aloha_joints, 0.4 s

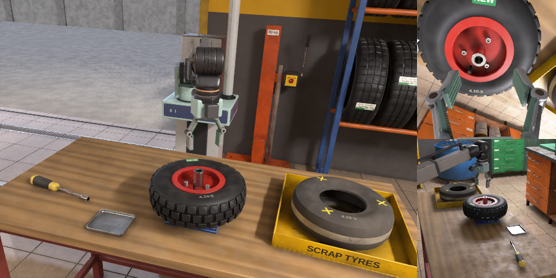R joints -18 104 184 184 0 -104 163, 816 250 225, 0 0 -100, -57 82 0, 73. Torso joints 566. Base. Camera 1614 427 586, -90 -19 -39, -23 97 5
[-0.315, 1.810, 0.184, 0.184, 0.003, -1.807, 2.847, 0.76, 0.566, 0.000, 0.000, 0.000]

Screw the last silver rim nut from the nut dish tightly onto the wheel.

[-0.299, 1.871, 0.166, 0.166, 0.003, -1.869, 2.831, 1.00, 0.566, 0.000, 0.000, 0.000]
